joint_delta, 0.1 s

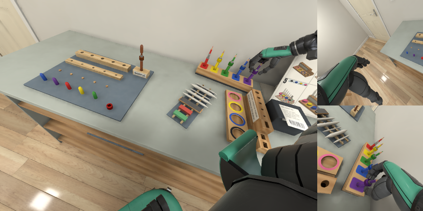R joints 117 95 -94 41 117 -81 -82, 339 -770 915, 6 -13 -99, 92 38 0, 23, tips 15 28 124, 24 66 125, 6 66 125, -10 41 66, -22 39 59. L joints 147 49 -79 82 84 -114 45, 484 287 1290, 0 0 -100, -95 -30 0, 96, tips 15 12 123, 21 -106 124, 4 -106 125, -13 -107 122, -28 -104 102. Torso joints 175. Base. Head -32 39. Camera 163 -46 1214, 51 -42 -76, -52 -84 11

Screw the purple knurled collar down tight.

R499510502518494512520491t500505500i500495500m500496500r500500499l500500500 B500500500 E500500
